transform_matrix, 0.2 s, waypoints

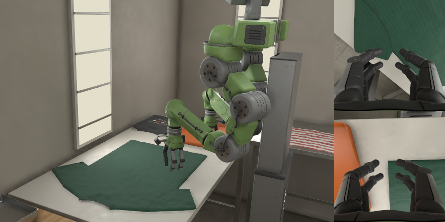R 265 -340 99, -4 0 -100, 0 100 0, 36, tips 18 -29 146, 18 23 146, -18 23 146, -18 -23 146. L 286 107 132, 0 0 -100, 74 -67 0, 37, tips 18 30 146, 18 -23 146, -18 -23 146, -18 23 146. Base. Camera -254 1373 779, 40 -87 -28, -90 -42 3
right matrix: -0.999 0.003 -0.044 0.265 0.003 1.000 -0.002 -0.340 0.044 -0.002 -0.999 0.099; gripper: 0.036; thumb: 0.018 -0.029 0.146; index: 0.018 0.023 0.146; middle: -0.018 0.023 0.146; ring: -0.018 -0.023 0.146
left matrix: 0.668 0.745 -0.001 0.286 0.745 -0.668 -0.003 0.107 -0.003 0.002 -1.000 0.132; gripper: 0.037; thumb: 0.018 0.030 0.146; index: 0.018 -0.023 0.146; middle: -0.018 -0.023 0.146; ring: -0.018 0.023 0.146
base: 0.000 0.000 0.000

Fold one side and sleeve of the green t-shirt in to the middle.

right matrix: -0.998 0.002 -0.057 0.265 0.002 1.000 -0.002 -0.333 0.057 -0.002 -0.998 0.093; gripper: 0.040; thumb: 0.018 -0.029 0.147; index: 0.018 0.028 0.147; middle: -0.018 0.028 0.147; ring: -0.018 -0.028 0.147
left matrix: 0.561 0.828 0.006 0.269 0.828 -0.561 0.003 0.124 0.006 0.003 -1.000 0.128; gripper: 0.040; thumb: 0.018 0.028 0.146; index: 0.018 -0.028 0.146; middle: -0.018 -0.028 0.146; ring: -0.018 0.028 0.146
